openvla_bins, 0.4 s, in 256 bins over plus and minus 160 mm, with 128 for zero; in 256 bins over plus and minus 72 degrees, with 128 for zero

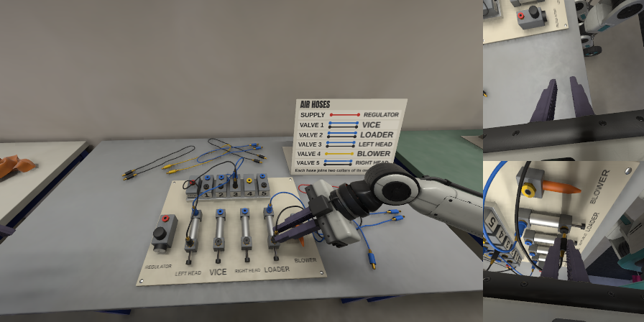R 100 189 420, -63 58 52, 4 69 -72, 13. L -466 150 301, 34 69 64, 1 68 -73, 27. Base. Head -1 44. Camera 515, 0 -72 -69

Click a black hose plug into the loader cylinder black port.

127 129 130 128 128 128 0 128 128 128 128 128 128 53 128 128 128 128 128
